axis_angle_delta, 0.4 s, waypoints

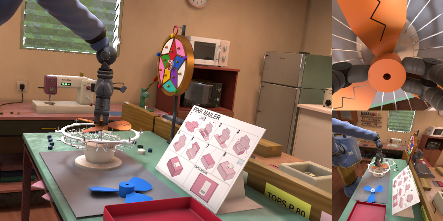R 686 -96 1029, 0 0 -100, -7 -100 0, 39, tips 0 -34 159, 15 27 160, -15 28 160. Base. Camera 639 -1498 1333, 20 97 -16, 98 -19 10

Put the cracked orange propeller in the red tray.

position: 0.3 -1.0 4.2; rotation: -0.05 0.13 -0.99 0.5; gripper: 2.4; thumb: 0.0 0.5 -0.2; index: 0.0 -0.4 -0.1; middle: 0.0 -0.5 -0.1
base: 0.0 0.0 0.0
